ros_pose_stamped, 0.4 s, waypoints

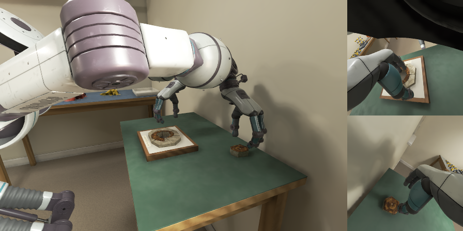R 832 -476 86, -1 0 -100, -11 -99 0, 67, tips 21 14 153, 30 101 154, 6 102 154. L 685 -162 97, 0 -1 -100, 95 30 0, 76, tips 22 -9 154, 30 -105 155, 6 -105 155. Base. Camera 392 -844 333, 41 86 -30, 90 -44 -3
right_pose: {position: {x: 0.8317, y: -0.4755, z: 0.0860}, orientation: {x: 0.998, y: -0.057, z: -0.003, w: 0.002}}
right_gripper: {position: 0.0671}
right_thumb: {thumb_x: 0.0212, thumb_y: 0.0142, thumb_z: 0.1530}
right_index: {index_x: 0.0303, index_y: 0.1014, index_z: 0.1543}
right_middle: {middle_x: 0.0056, middle_y: 0.1019, middle_z: 0.1543}
left_pose: {position: {x: 0.6852, y: -0.1621, z: 0.0965}, orientation: {x: 0.592, y: 0.806, z: -0.005, w: 0.003}}
left_gripper: {position: 0.0763}
left_thumb: {thumb_x: 0.0216, thumb_y: -0.0086, thumb_z: 0.1535}
left_index: {index_x: 0.0303, index_y: -0.1054, index_z: 0.1550}
left_middle: {middle_x: 0.0059, middle_y: -0.1051, middle_z: 0.1547}
base: {forward: 0.0000, left: 0.0000, turn_left: 0.000}

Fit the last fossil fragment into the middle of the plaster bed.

right_pose: {position: {x: 0.8465, y: -0.4443, z: 0.0613}, orientation: {x: 0.998, y: -0.057, z: -0.001, w: 0.001}}
right_thumb: {thumb_x: 0.0212, thumb_y: 0.0140, thumb_z: 0.1531}
right_middle: {middle_x: 0.0056, middle_y: 0.1021, middle_z: 0.1541}
left_pose: {position: {x: 0.6853, y: -0.0802, z: 0.1275}, orientation: {x: 0.344, y: 0.939, z: -0.007, w: -0.002}}
left_gripper: {position: 0.1010}
left_thumb: {thumb_x: 0.0215, thumb_y: 0.0027, thumb_z: 0.1535}
left_index: {index_x: 0.0303, index_y: -0.1183, index_z: 0.1550}
left_middle: {middle_x: 0.0059, middle_y: -0.1183, middle_z: 0.1547}
base: {forward: 0.0000, left: -0.0001, turn_left: -0.001}
